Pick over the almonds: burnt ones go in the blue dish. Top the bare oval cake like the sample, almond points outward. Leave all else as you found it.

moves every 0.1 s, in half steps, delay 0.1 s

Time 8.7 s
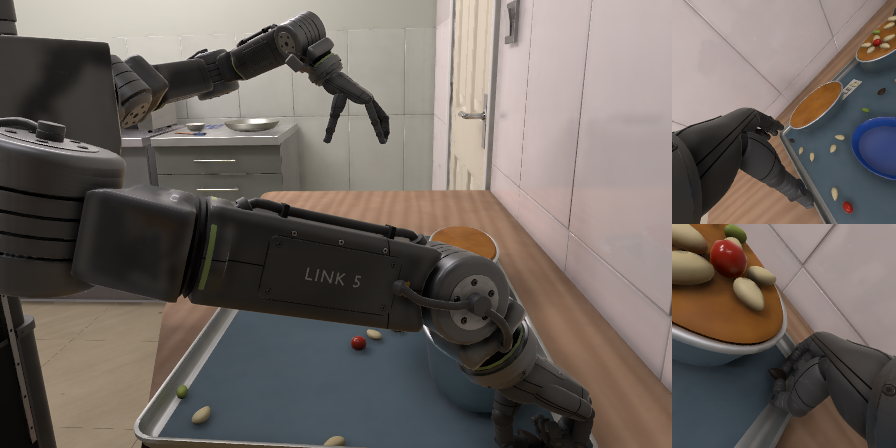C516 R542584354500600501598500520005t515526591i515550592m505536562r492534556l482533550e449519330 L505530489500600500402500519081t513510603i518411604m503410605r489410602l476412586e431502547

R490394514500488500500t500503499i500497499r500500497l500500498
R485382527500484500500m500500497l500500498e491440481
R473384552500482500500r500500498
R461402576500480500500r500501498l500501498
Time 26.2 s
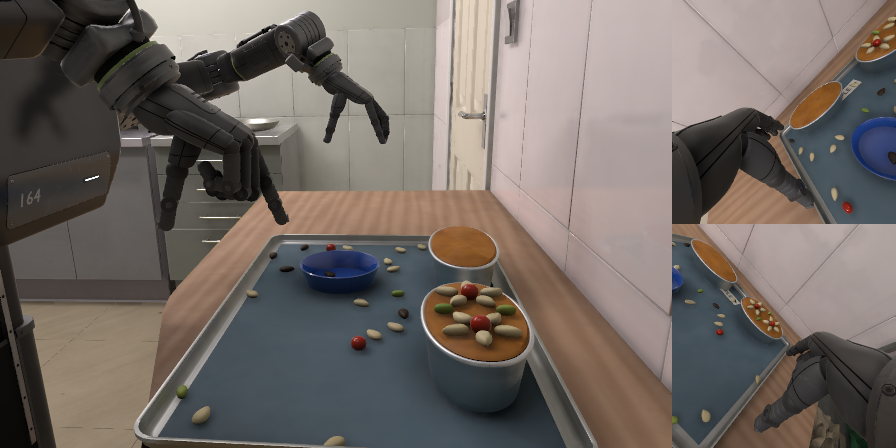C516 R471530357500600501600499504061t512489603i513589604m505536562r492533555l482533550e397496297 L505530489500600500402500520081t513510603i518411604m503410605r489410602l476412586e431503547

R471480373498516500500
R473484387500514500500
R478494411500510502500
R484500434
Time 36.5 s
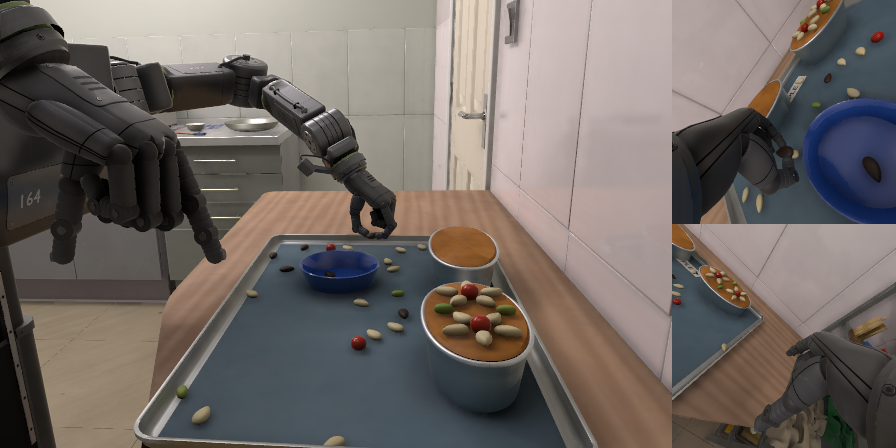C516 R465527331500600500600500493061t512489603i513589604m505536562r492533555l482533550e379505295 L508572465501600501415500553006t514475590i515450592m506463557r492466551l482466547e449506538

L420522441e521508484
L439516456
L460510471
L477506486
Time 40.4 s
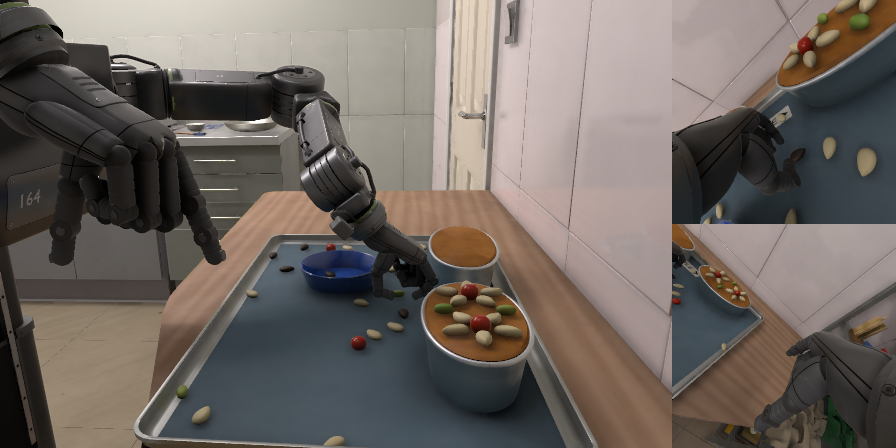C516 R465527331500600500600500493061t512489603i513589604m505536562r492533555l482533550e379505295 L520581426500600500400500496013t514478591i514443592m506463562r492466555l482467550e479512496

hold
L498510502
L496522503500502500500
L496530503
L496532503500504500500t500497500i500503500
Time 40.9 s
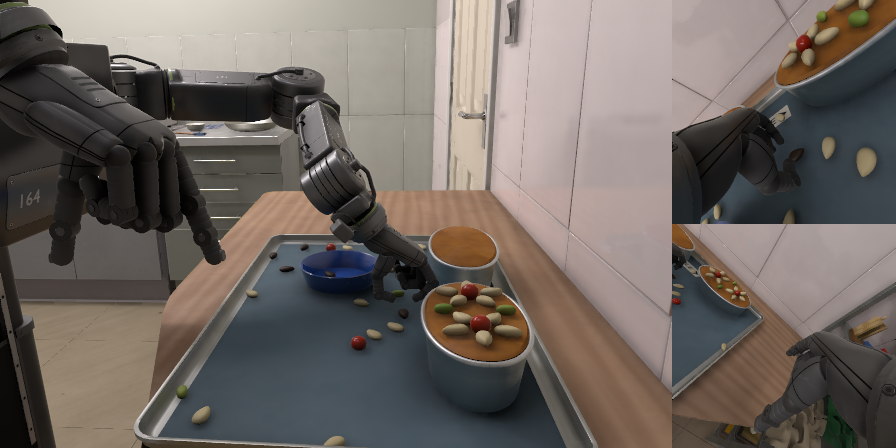C516 R465527330500600500600500493061t512489603i513589604m505536562r492533555l482533550e379505295 L520583426500600500400500497013t514478591i514443592m506463562r492466555l482467550e479514495

L498524502t501495500i501506500
L498518502
Li501506500
Li501506500
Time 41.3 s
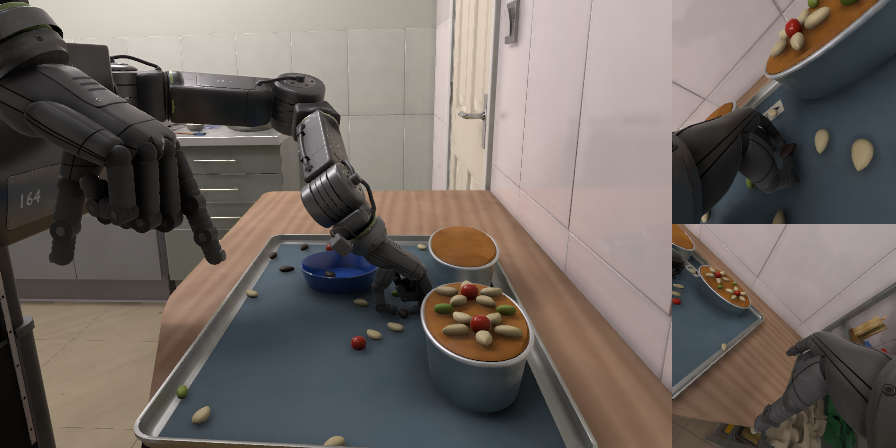C516 R465527330500600500600500493061t512489603i513589604m505536562r492533555l482533550e379505295 L520586426500600501400500498007t515475591i515447592m506463562r492466555l482467550e479515495

Lt500499500
L496500503t500501499i500501499
L496490503t500498498i500502498m500500498r500500498l501500498
L495474505500502500500m500500497
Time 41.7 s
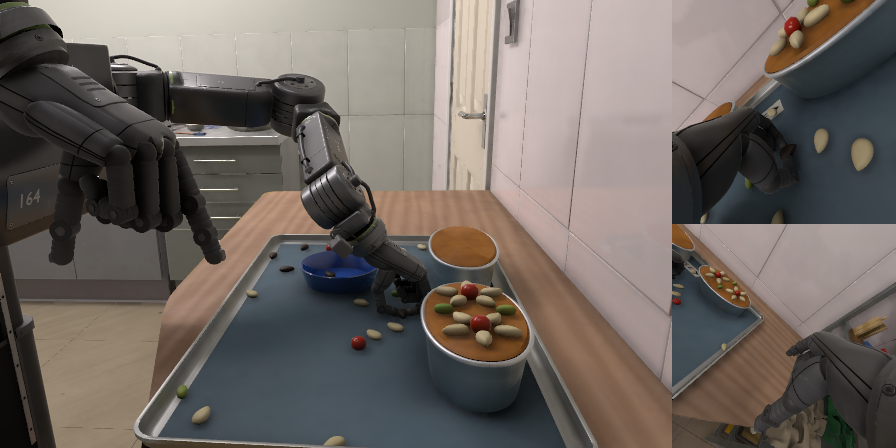C516 R465527331500600500600500493061t512489603i513589604m505536562r492533555l482533550e379505295 L520587426500600500400500498005t515475591i515451592m506463562r492466555l482467550e479516495

L490448514500512500500t500495499i500504499r500500498e494468525
L481432532500526500500t500496499m500500497r500500498l500500498e485452553
L465432563500546500500m500500497r500500498
L446446595500564500500t501496498i501505498r500500498l500500498
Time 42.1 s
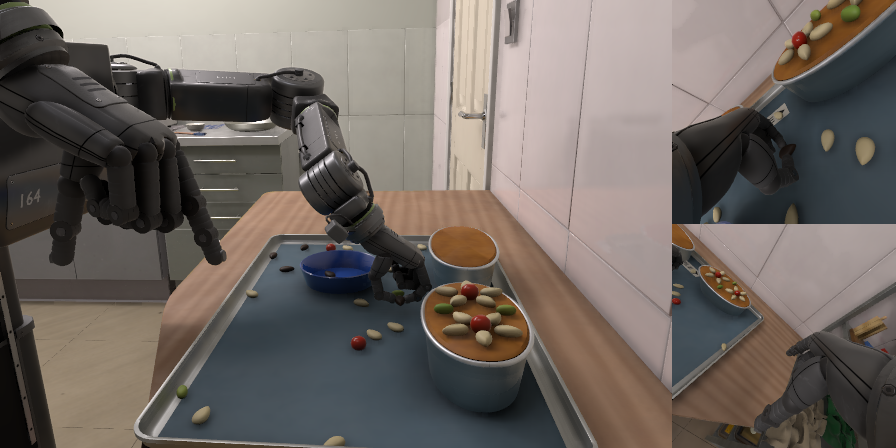C516 R465527330500600500600500493061t512489603i513589604m505536562r492533555l482533550e379504295 L519581427500600501400500504004t515474590i515451592m506463559r492466553l483467547e478512499

L432466618500576500500m500500497r500500498l500500498
L425482625498582500500r500500498l500499498
L427498621498576500500
L433508610498566500500
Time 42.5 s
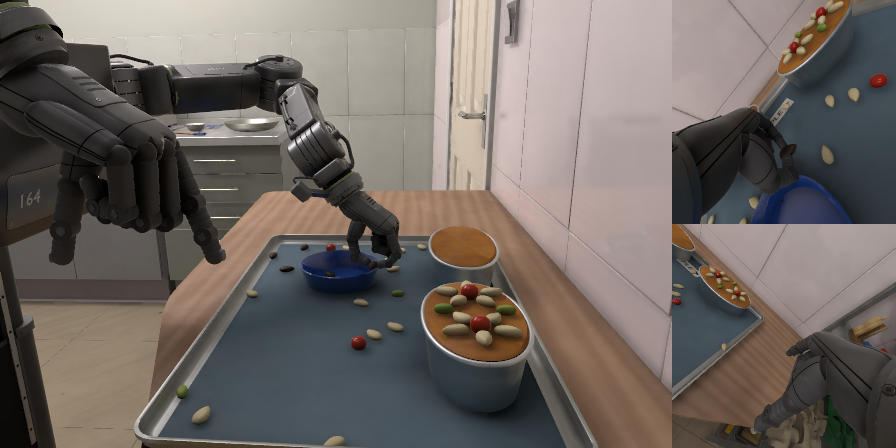C516 R465527331500600500600500493061t512489603i513589604m505536562r492533555l482533550e379505295 L510574444500600501409500541004t515474590i515452592m506463555r492466550l482467545e466506522

L448516585500548500500r499499499e412500575
L464520557500530500500e443500545
L479516530500516502500
hold
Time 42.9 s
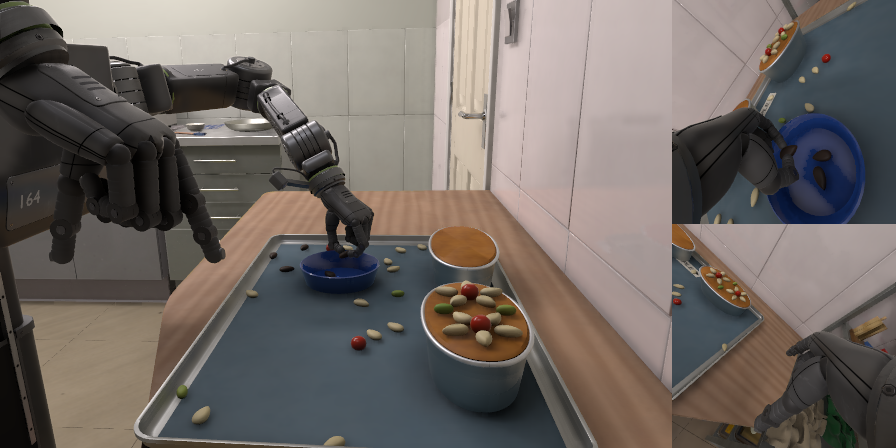C516 R465527331500600500600500493061t512489603i513589604m505536562r492533555l482533550e379505295 L500576459501600500426501567004t515474590i516452591m506463555r491465549l482466544e450507537

hold
hold
hold
L498514502
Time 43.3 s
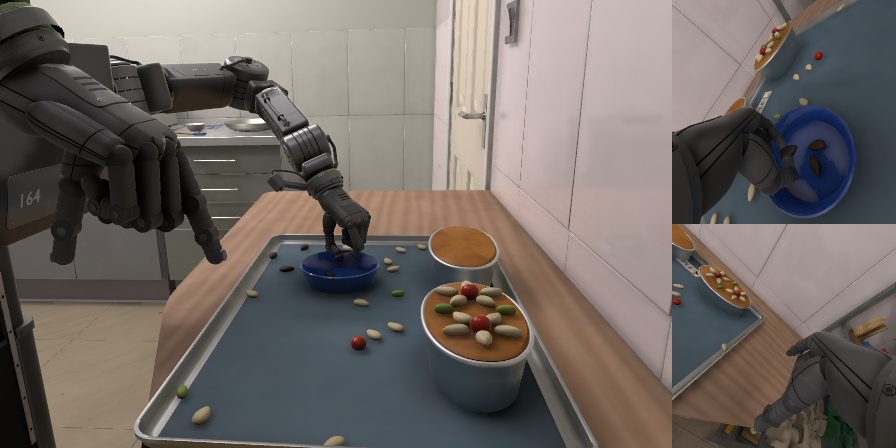C516 R465527331500600500600500493061t512489603i513589604m505536562r492533555l482533550e379505295 L499577461500600500428500569004t515474590i516452591m506463555r491465549l482466544e449507538

L498530502
L498542502
L498542500t500496499i500502499
L498534500t500499500i500501500
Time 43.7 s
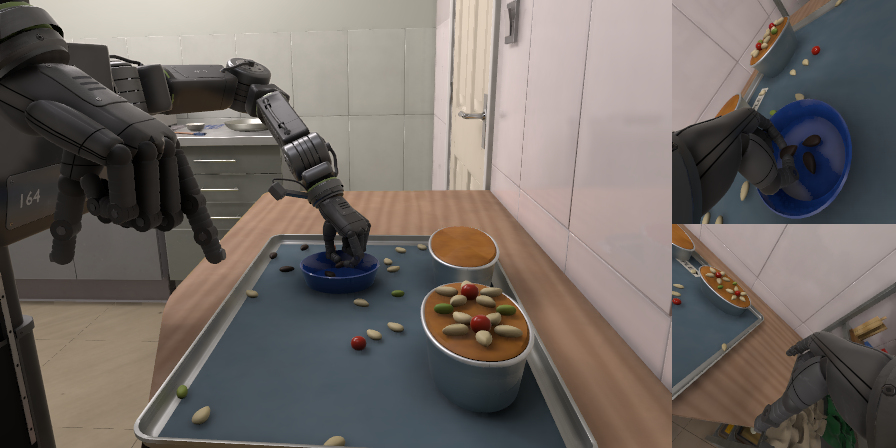C516 R465527331500600500600500493061t512489603i513589604m505536562r492533555l482533550e379505295 L499582461500600501428500569004t515474590i515452591m506463555r491465549l482466544e450508538

L498524500t500501500i500499500
L498514500t500502500
L498504500t500502500i500498500
L498492500t500503500i500497500
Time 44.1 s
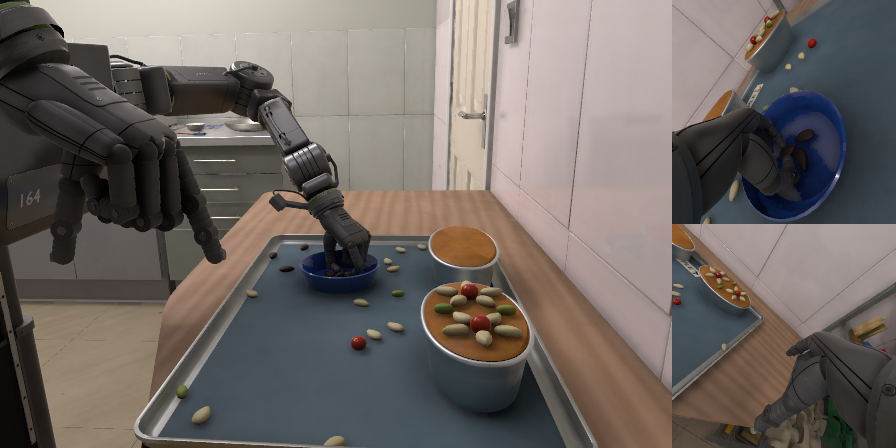C516 R465527331500600500600500493061t512489603i513589604m505536562r492533555l482533550e379505295 L499586461500600500428500569006t515476590i515450592m506463555r491465549l482466544e451510537

L496476503t500504500i500496500
L494456511500496500500t500503500i500496500m500500501r500500501l500500501
L486442525500490500500t500499500i499496500m500500504r500501503
L473442554500482498500i499498500m500500505r500501504
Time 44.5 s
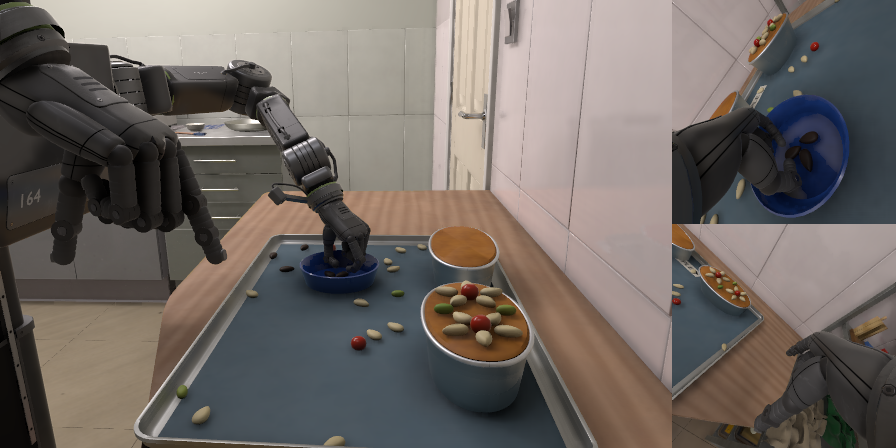C516 R466527331500600500600500493061t512489603i513589604m505536562r492533555l482533550e379505295 L499581462500600501427500569012t515479590i515447592m506463555r491465550l482466545e449509538

L460452581500476500500t499500500i499497500m500500505r500501504l500500501
L448472605500470500500m500500504r500500504l501502503
L442490618500466500500r500500502
L439506623500462500500r500500502
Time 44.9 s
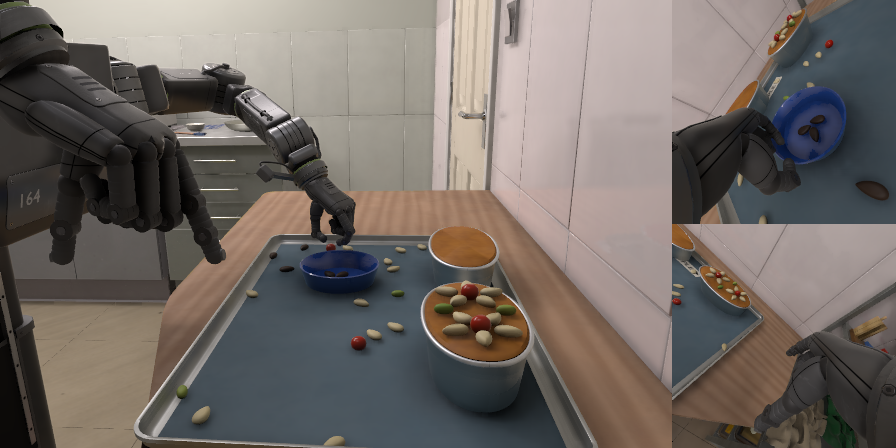C516 R465527331500600500600500493061t512489603i513589604m505536562r492533555l482533550e379505295 L493574475501600500418500558013t514478590i514443592m506463561r491466554l482467547e435509546

L441516623500464500500l500500502e348536526
L446522614500468502500e362532513
L453524598500474502500
L462526572500482502500
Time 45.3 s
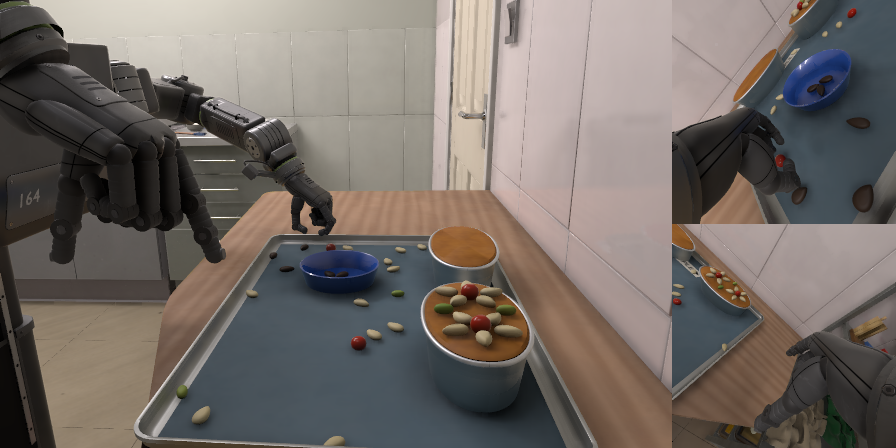C516 R465527331500600500600500493061t512489603i513589604m505536562r492533555l482533550e379504295 L483577496500600500408500539013t514479590i514443592m506463562r491467556l482468549e405516552

L474524549502488500500
L487518527
hold
hold
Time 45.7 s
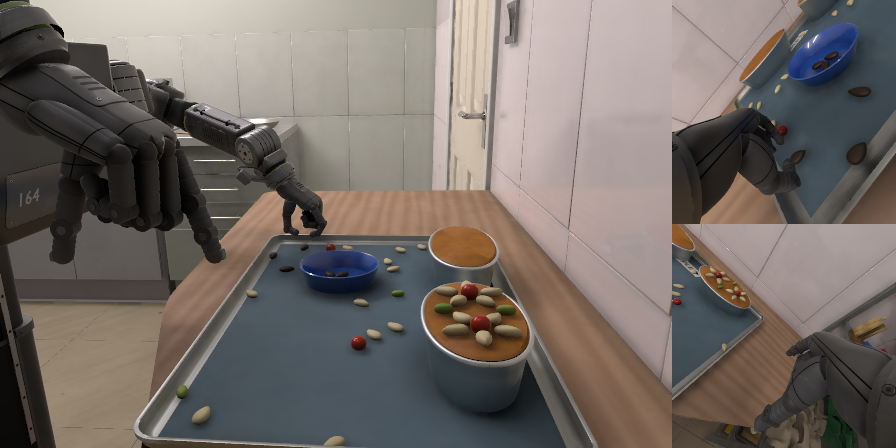C516 R465527331500600500600500493061t512489603i513589604m505536562r492533555l482533550e379504295 L480581502500600500406500534013t514479590i514443592m506463562r491467556l482468550e399517551

hold
hold
L496510501
L496522501
L496530501e516492501
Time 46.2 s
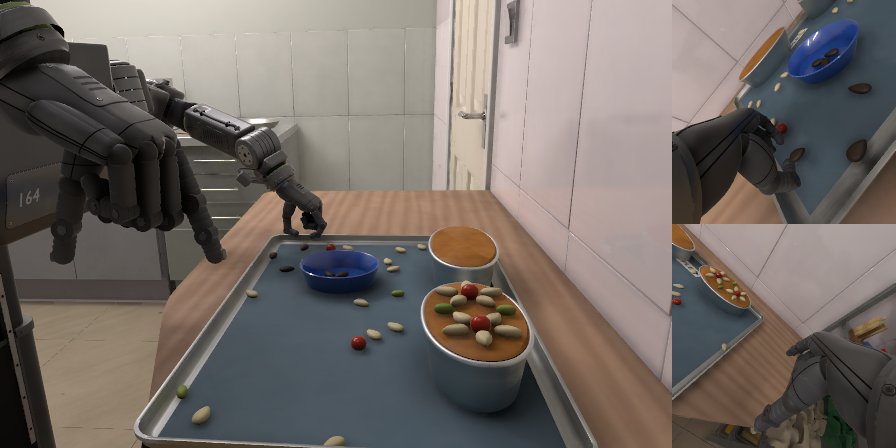C516 R465527331500600500600500493061t512489603i513589604m505536562r492533555l482533550e379504295 L480581502500600501406500534013t514479590i514443592m506463562r491467556l482468550e399517551

L498530500t500497500i500503500e519488503
L498524498t501495500i501505500e517488503
L498516500i501505500e516488501
L498510500i501505500e508496501
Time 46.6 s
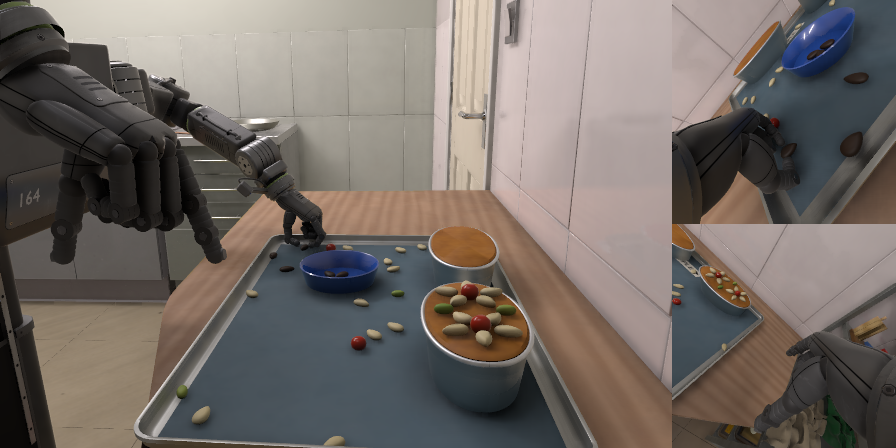C516 R465527331500600500600500493061t512489603i513589604m505536562r492533555l482533550e379504295 L480587502500600501406500534007t514475590i515447592m506463562r491467556l482468550e402515552

Lt500498500i500505500e504496501
Li500505500
L496500501t500502500i500501500
L496490501t500499498i500502498m500500499r500500498l500499499
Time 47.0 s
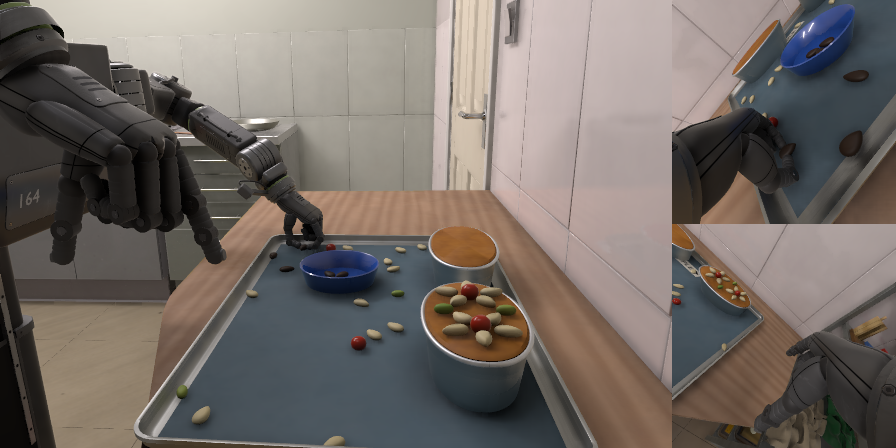C516 R465527331500600500600500493061t512489603i513589604m505536562r492533555l482533550e380505295 L480587502501600501406500534006t514475591i515450592m506463562r491467556l482468550e403514552

L496478499t500497498m500500497l501500498
L502460487500508500500t501495498i501504498r500500497
L505448471500516500500i500503499m500500497l501500498
L513446439500532500500m500500497r500500498l500500498
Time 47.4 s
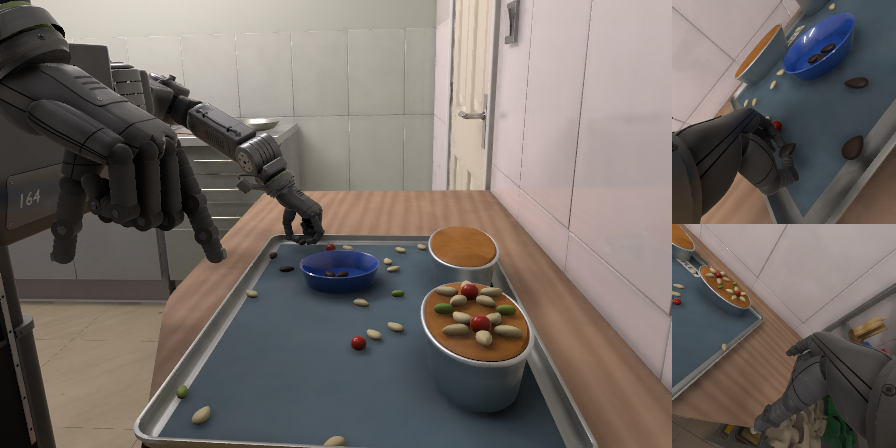C516 R465527331500600500600500493061t512489603i513589604m505536562r492533555l482533550e380505295 L480583501500600501407500536005t515474590i515451591m506463559r491467553l483467548e402514552

L520450409500546500500i500503499r500500498
L526462386500560500500i501504499m500500497r500500498l500500498
L527470371498568500500r500500498l500499498
L528480365498572500500
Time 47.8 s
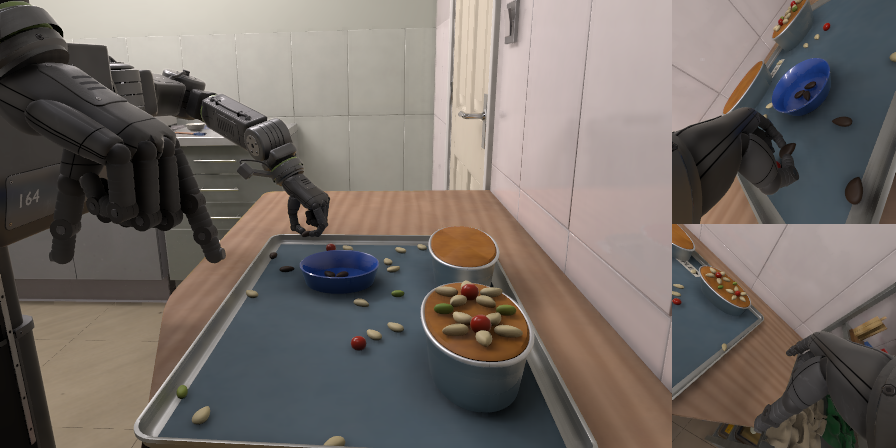C516 R465527331500600500600500493061t512489603i513589604m505536562r492533555l482533550e380505295 L484575487500600501419500559004t515474590i515451591m506463556r492467551l482467545e411512552

L528486365498570500500
L526492377498560500500t500496499m500499499r500499499l500499499
L521498392498548500500
L516504420498534498500e589492455
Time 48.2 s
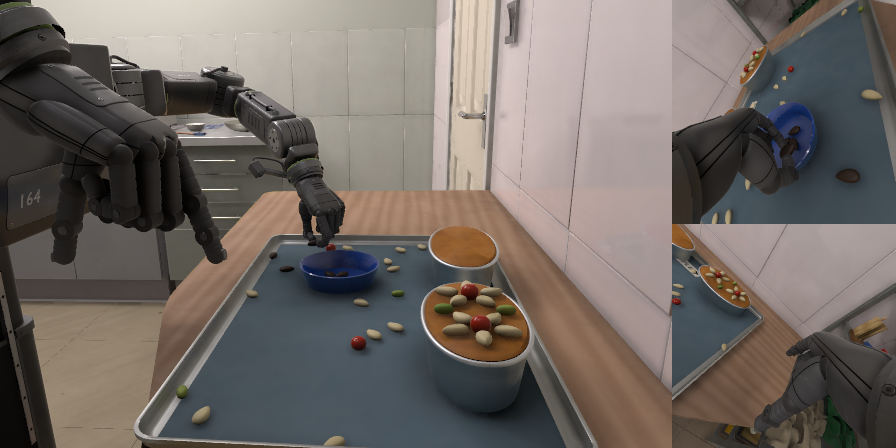C516 R466527331500600500600500493061t512489603i513589604m505536562r492533555l482533550e379505295 L489574466500600501446499584005t515474590i516451591m506463555r492466550l482466544e434511546

L508510446500522498500
L505510473r500499499
hold
hold
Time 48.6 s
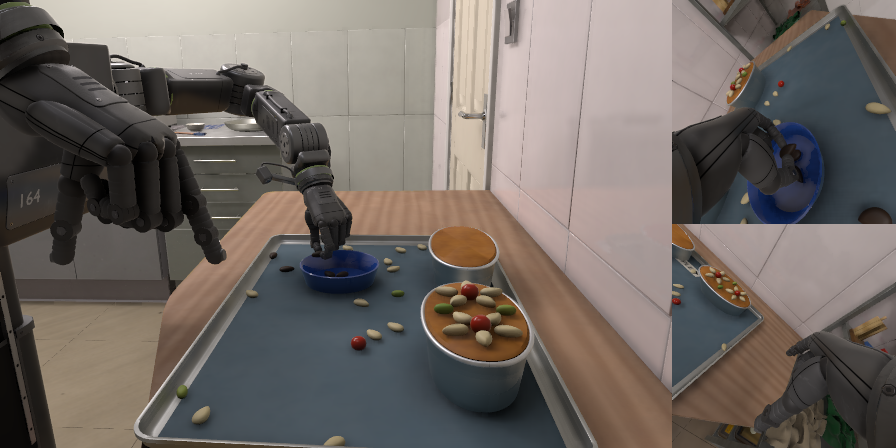C516 R465527331500600500600500493061t512489603i513589604m505536562r492533555l482533550e379504295 L491575457500600501458500591005t515474590i516451591m506462554r492465549l482465544e446510540

L498500500
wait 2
L498514500
L498530500
L498542500
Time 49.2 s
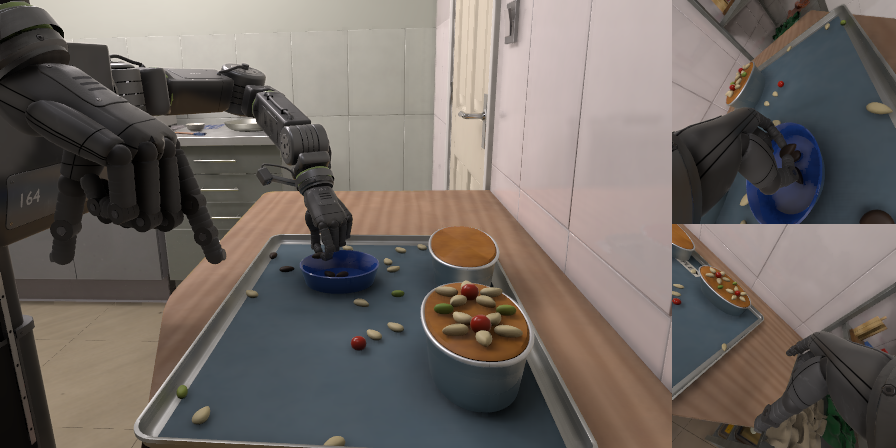C516 R465527331500600500600500493061t512489603i513589604m505536562r492533555l482533550e379504295 L491576456500600500458500591005t515474590i516451591m506462554r492465549l482465544e447510540

L498542502t500497499i500503499
L498534502t500499500i500501500
L496524501t500501500i500499500
L496514501t500501500i500499500
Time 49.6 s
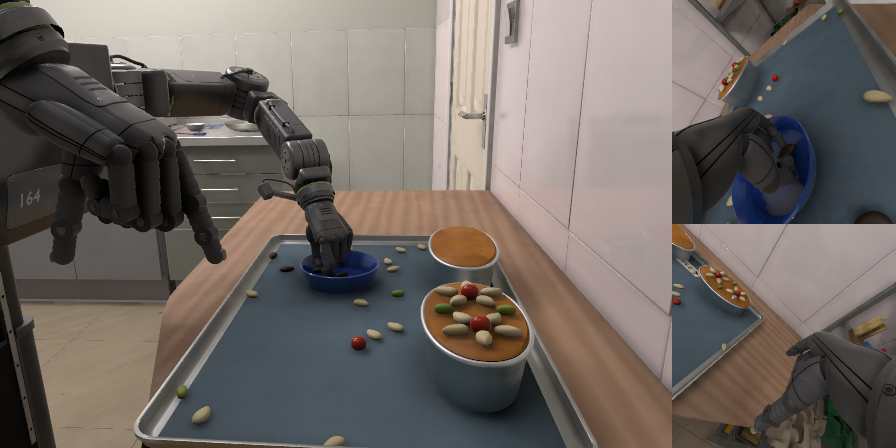C516 R465527331500600500600500493061t512489603i513589604m505536562r492533555l482533550e379504295 L491583457500600500458500591005t515474591i515451592m506462554r492465549l482465544e448512539

Lt500502500i500498500
L498490500t500503500i500497500
L496476503500502500500t500503500i500496500
L490456510501510494500t500501500i500496500m500500501r500500501l500500501
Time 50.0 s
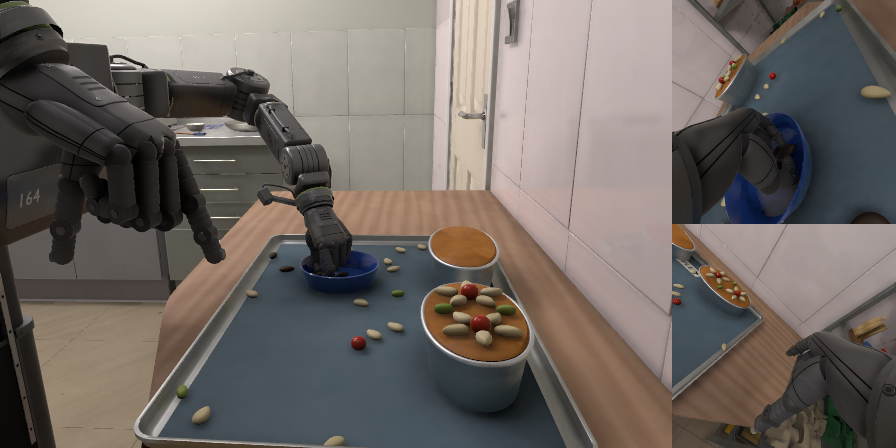C516 R465527331500600500600500493061t512489603i513589604m505536562r492533555l482533550e379504295 L490583456500600500458500591009t514477591i515448592m506462554r492465549l482465544e448512539

L473442521504522489500t500499500i499498500m500501504l500501503
L449446544506538479500i499499500m500500505r500500502
L426464562509552472500t500501500i499497500m500500505r500502503
L416494572506556468500t500502500m499500504r500502503l500500501
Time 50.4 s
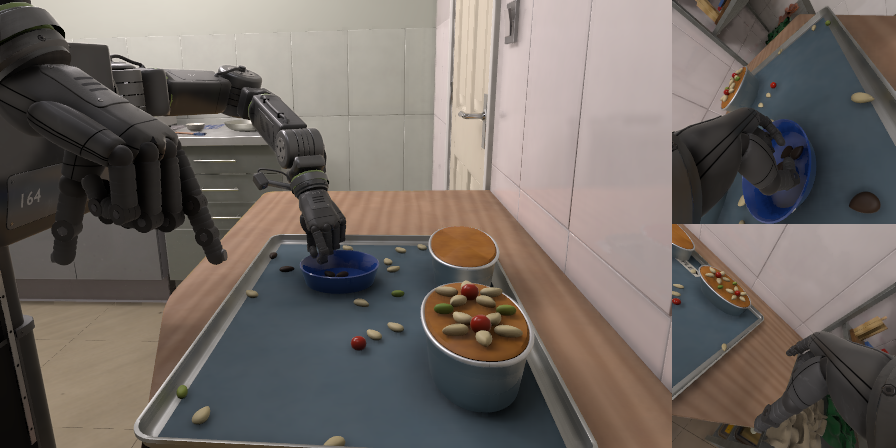C516 R466527331500600500600500493061t512489603i513589604m505536562r492533555l482533550e379504295 L488576459506600502467500594010t514477591i515445592m506463557r492465550l482466546e442511542

L421518567505552471500r500502503l500500501
L442534549502540477500m500501502r500500502l500500501
L465538529501528486500r500499503l501501503
L484528513m500500501
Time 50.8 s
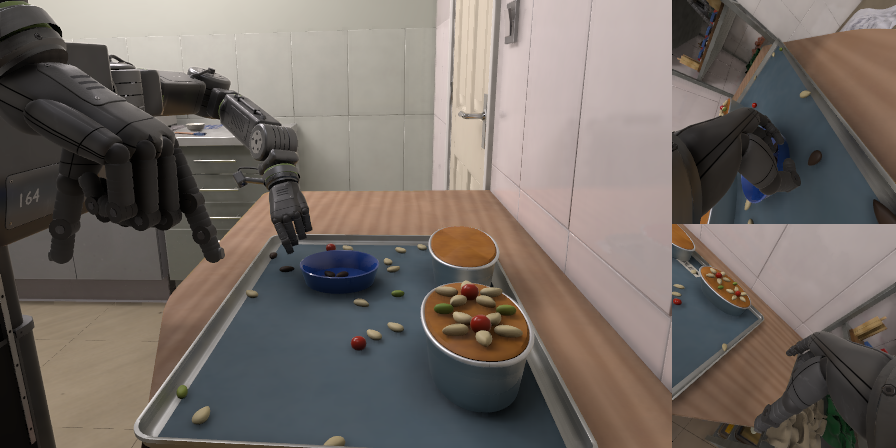C516 R465527331500600500600500493061t512489603i513589604m505536562r492533555l482533550e379504295 L476577470523597501495501600013t514478591i514442592m505463561r492467553l481466547e424511549

L493516505
hold
hold
hold
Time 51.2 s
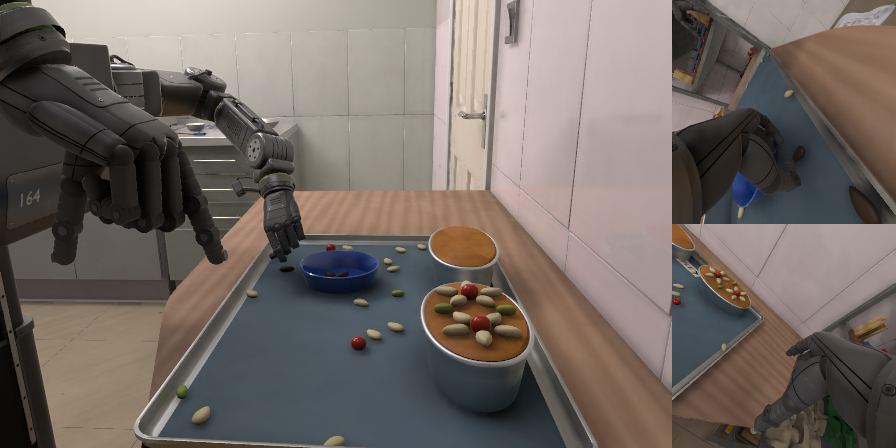C516 R466527331500600500600500493061t512489603i513589604m505536562r492533555l482533550e379504295 L474580472526597499502500600013t514479591i514442592m505463562r492466556l482467550e423512550

hold
L500510500500504500500
L500522500500508500500
L498530500500510500500
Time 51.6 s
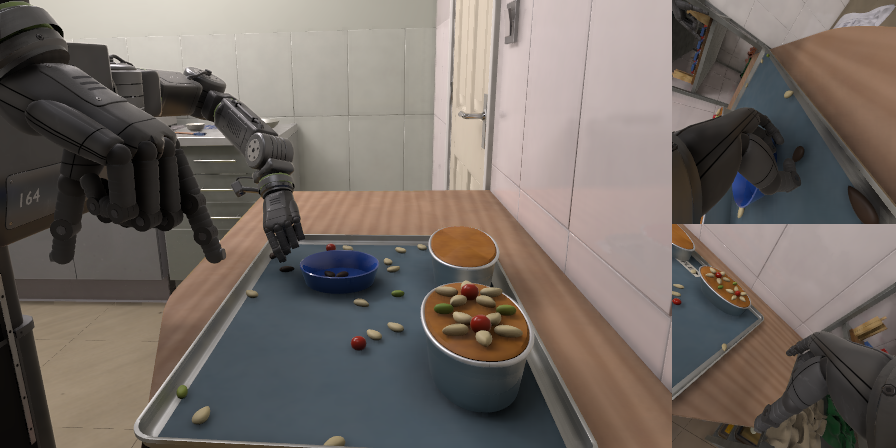C516 R465527331500600500600500493061t512489603i513589604m505536562r492533555l482533550e379504295 L474581472526597499502500600013t514479591i514442592m505463562r492466556l482467550e423512550

L498532500t500497500i500503500
L496526501t500495500i500505500
L498518502
Li500505500
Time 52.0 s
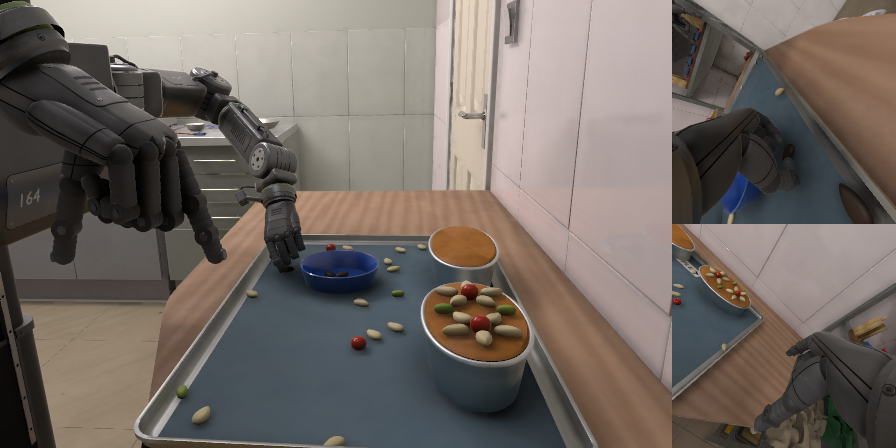C516 R465527331500600500600500493061t512489603i513589604m505536562r492533555l482533550e379504295 L474586472526597498506500600009t514475591i514445592m505463562r492466556l482467550e426512549

Li500505500
L498502500t500499500
L498500502t500498500i500505500
L498492502t500500499i500502499
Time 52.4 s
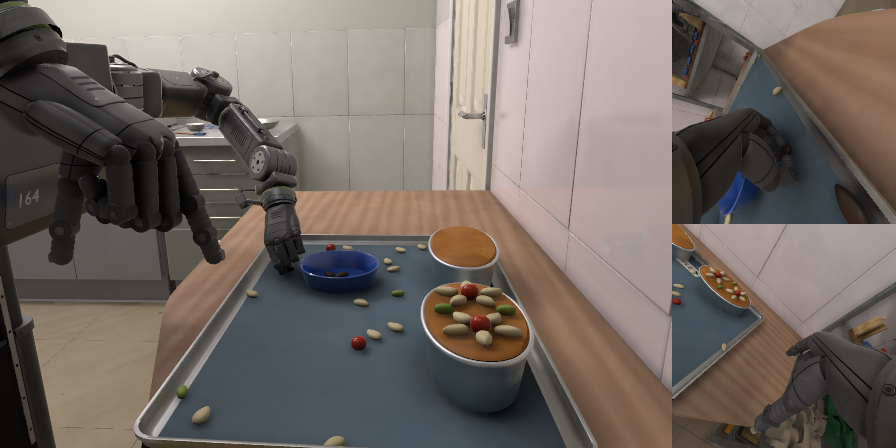C516 R465527330500600500600500493061t512489603i513589604m505536562r492533555l482533550e379504295 L474586471526597498506500600006t514474591i515449592m505463562r492466556l482467550e426512549

L498480502t501498498i501504498m500500498r500500498l500499498
L506458499m500500497l500500498
L515440493t501497499r500500497
L543434480i500502500m500500497l500500498
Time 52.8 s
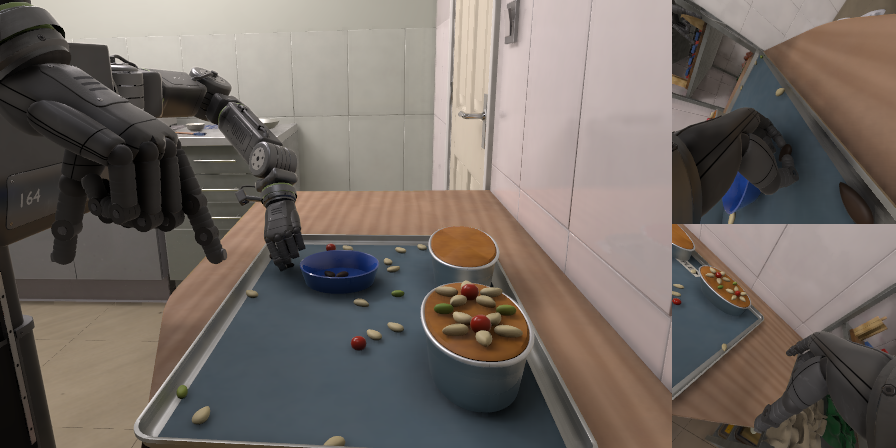C516 R465527331500600500600500493061t512489603i513589604m505536562r492533555l482533550e379504295 L475583472526597498506500600005t515474590i515450591m505463560r492466554l482467548e425512549

L571440465r500500498
L597458452m500500498e599488466
L610478447t500497499r500499498e615488451
L606494448e608488446
